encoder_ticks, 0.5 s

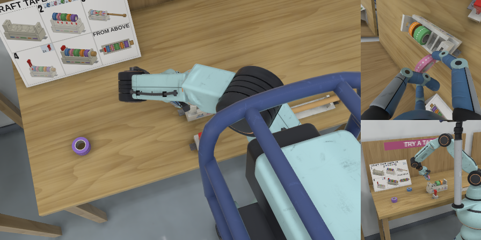R joints -42 33 95 -43 76 -20, 429 193 173, 18 -66 -73, 15 76 -64, 51, tips 0 28 103, 34 15 149, -32 14 149. Torso joints 292. Base. Camera -21 364 1189, 32 -11 -94, -29 -96 1
1569,2428,3128,1557,2909,1817,51,0,28,103,34,15,149,-32,14,149,292,0,0,2048

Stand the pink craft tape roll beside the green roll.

1647,2417,3168,1607,2913,1662,36,0,27,104,21,13,146,-19,12,146,292,0,0,2048
